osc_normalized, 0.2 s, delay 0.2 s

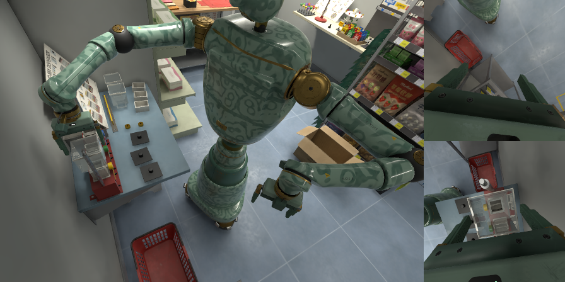R 612 -252 1048, 8 23 -97, 94 -33 0, 108. L 295 357 1025, 0 -1 -100, -34 94 -1, 110. Base. Camera 679 347 1680, -52 -37 -77, -68 73 10

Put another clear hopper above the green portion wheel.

[-0.050, -0.061, 0.084, -0.012, -0.019, 0.169, -0.96, 0.000, 0.000, 0.000, 0.000, 0.000, 0.000, -1.00, 0.000, 0.000, 0.000]
